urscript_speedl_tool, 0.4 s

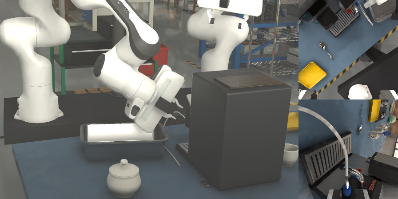R 96 516 1436, 82 54 17, 51 -84 20, 16. L 250 261 1564, -11 99 -6, -94 -9 34, 80. Camera 652, 1 32 95, 100 -3 0

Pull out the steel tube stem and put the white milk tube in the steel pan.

speedl(in_tool([-0.002, -0.005, 0.057, 0.00, -0.01, 0.01]), a=5) # right
rq_move(204) # right
speedl(in_tool([0.000, 0.000, 0.000, 0.00, 0.00, 0.00]), a=5) # left
rq_move(0) # left
